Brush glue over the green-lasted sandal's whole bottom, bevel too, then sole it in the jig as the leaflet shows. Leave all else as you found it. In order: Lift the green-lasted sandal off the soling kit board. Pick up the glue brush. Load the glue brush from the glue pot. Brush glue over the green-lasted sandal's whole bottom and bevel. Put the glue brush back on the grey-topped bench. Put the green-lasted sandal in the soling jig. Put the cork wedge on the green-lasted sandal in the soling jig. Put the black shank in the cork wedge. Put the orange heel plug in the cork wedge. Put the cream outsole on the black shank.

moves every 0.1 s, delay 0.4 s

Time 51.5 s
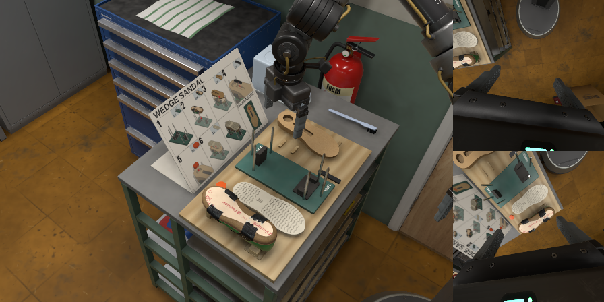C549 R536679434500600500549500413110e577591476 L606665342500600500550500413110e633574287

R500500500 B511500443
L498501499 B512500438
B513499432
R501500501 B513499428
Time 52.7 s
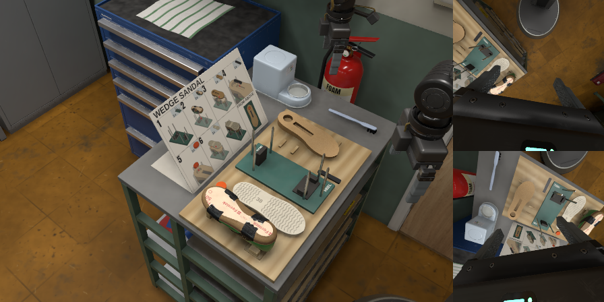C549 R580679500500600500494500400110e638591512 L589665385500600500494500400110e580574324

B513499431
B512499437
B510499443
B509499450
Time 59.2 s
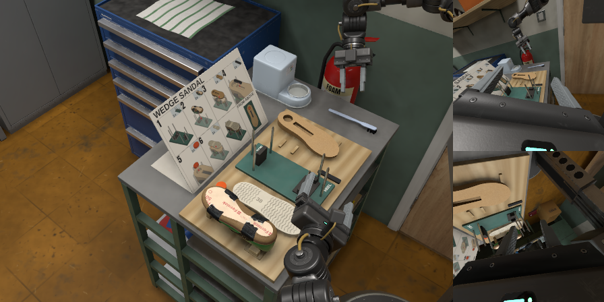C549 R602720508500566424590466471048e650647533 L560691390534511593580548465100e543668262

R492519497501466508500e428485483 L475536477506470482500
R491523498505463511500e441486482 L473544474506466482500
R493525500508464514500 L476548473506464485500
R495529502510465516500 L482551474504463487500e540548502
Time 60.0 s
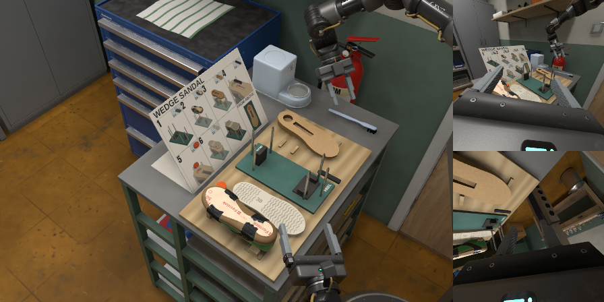C549 R597732507536573442592483536048e616640524 L545714376474496596595516527100e567692252

R492526504514475522500e526513509 L495548479500469494500e547543537
R493524503513477522500 L497544482500472495500e545533539
R493520502511482519500 L498535486500477497500e542524536
R496516501507488513500 L500526491499484498500e532520525
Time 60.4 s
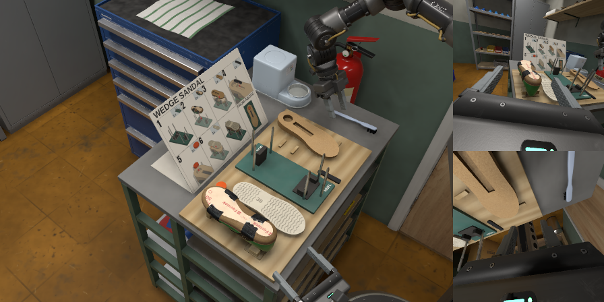C549 R594745508531591473569497572048e622644527 L540737366430499572572503570100e585715262

R497508501504493508500e513507503 L499515494499490498500e521512515
R499503501502497504500e510506502
hold
L500500500
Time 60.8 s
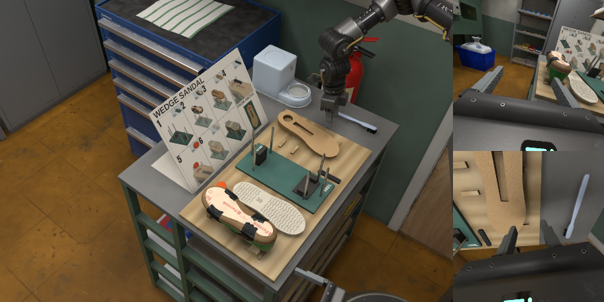C549 R591755509508600496544500590048e630647529 L539754359410504543543500590100e601726276

hold
hold
hold
hold
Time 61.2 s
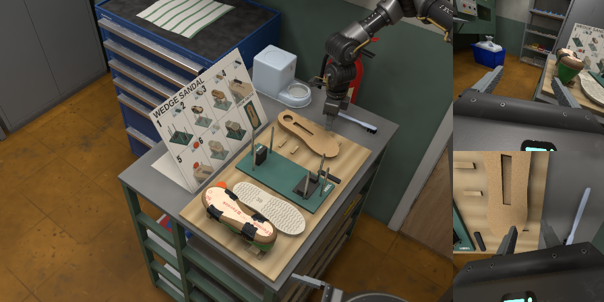C549 R591756509503600499540500592048e632648530 L539756358407506537537500593100e604727277

B500500497
B500500486
B500500468
B500500452
R502500501 L501499502 B500500442
B500500440
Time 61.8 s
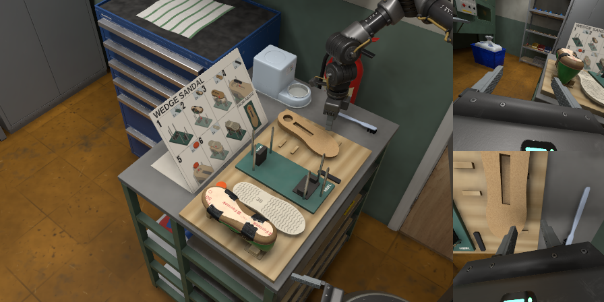C549 R593756510503600499542500591048e635648530 L539756359408506539539500592100e602727278

R501500500 B500500445
B500500455
B500500471
B500500488
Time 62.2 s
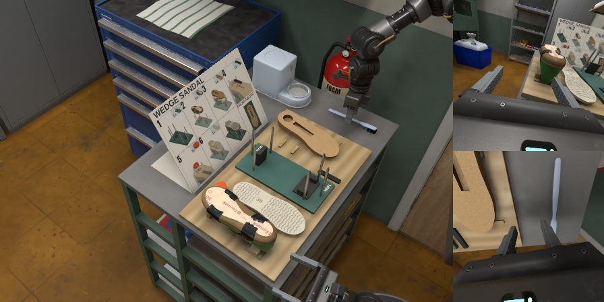C549 R617756519503600498556500583048e662648531 L539756379416506553553500585100e588728288

R498500499 L499501498
hold
hold
hold
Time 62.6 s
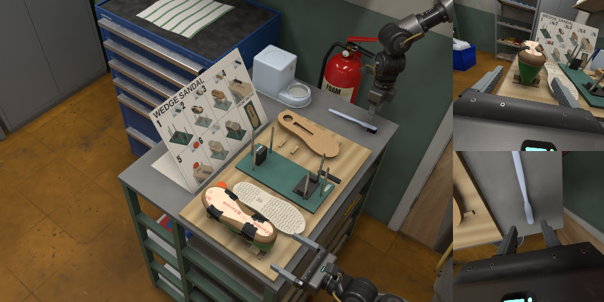C549 R632756521502600498564500577048e677648530 L540756390421506561561500579100e580728295

hold
R501507500 L495500505e501501502
R502515500 L488500510e498501506
R503522500500501499500 L482501515
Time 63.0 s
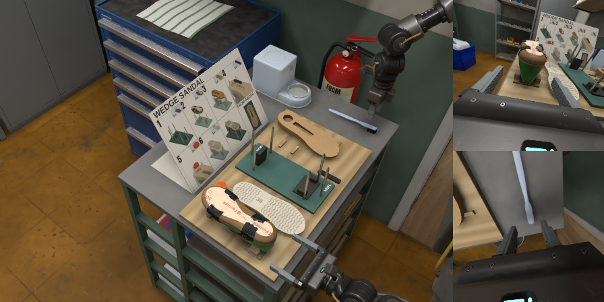C549 R631756521502600498564500577048e676648530 L540756389421506561561500579100e580727294

R503526500 L479501518500501500500
R502527500 L477500520
R501524500499500500500 L479501519
R501518499 L481501516
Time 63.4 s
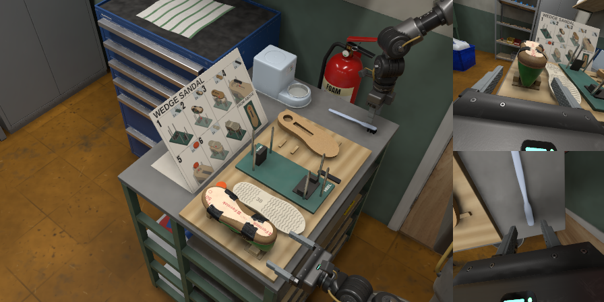C549 R632762521503600498564500577048e674651529 L536756393421506561561500579100e579728297

R501512499 L482501514
R500506500 L483501514
L483501513
L486501511
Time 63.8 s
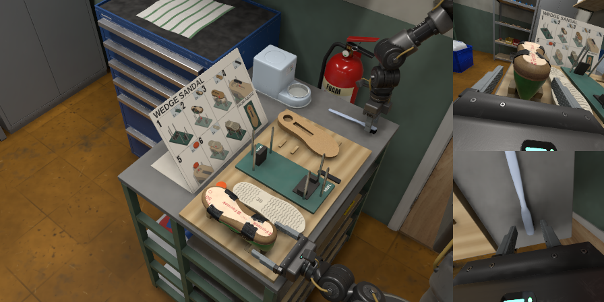C549 R632772521504600497564500577048e671657528 L526757400421505561562500579100e574728303

R500500500500500500460 L490500508500500500460
R500500500500500500460 L495500504500500500460
R500500499500500500460 L499499501500500500460
R500500499500500500466 L500499500500500500460
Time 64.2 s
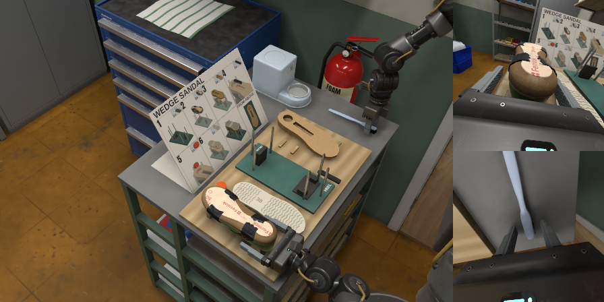C549 R632774521503600497564500577048e671658528 L519757406421505561562500579100e571728308

L499500500500500500460
L499500500500500500490
R500498500 L499499500500500500490
R500491500 L499495500500500500490
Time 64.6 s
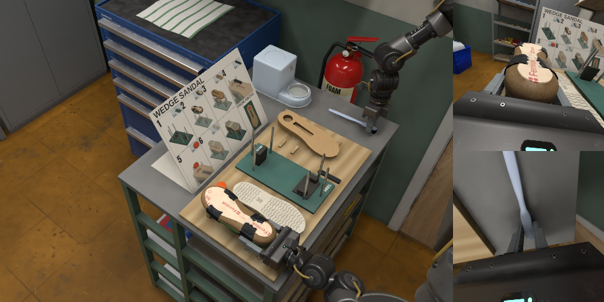C549 R632774521503600497564500577018e671658528 L518757407421505562562500579075e571728309

R499482500 L499490500
R496475501501499500500 L500485500
R491471503501498501500 L500481499
R480476506501497502500 L500476499
R469484509501495503500e481491501 L500472500501501501500
